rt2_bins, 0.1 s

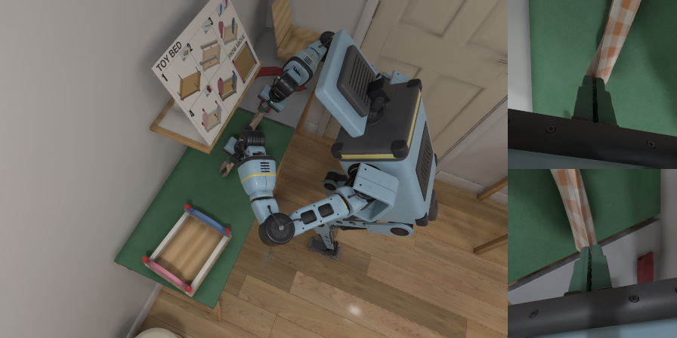R 567 -27 893, 42 -2 -91, 91 -3 42, 2. L 580 272 895, 42 0 -91, -91 1 -42, 2. Base. Camera 287 863 1965, 15 -48 -86, -91 -40 6

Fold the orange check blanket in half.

0 119 128 122 128 128 128 252 119 128 122 128 128 128 251 128 128 128
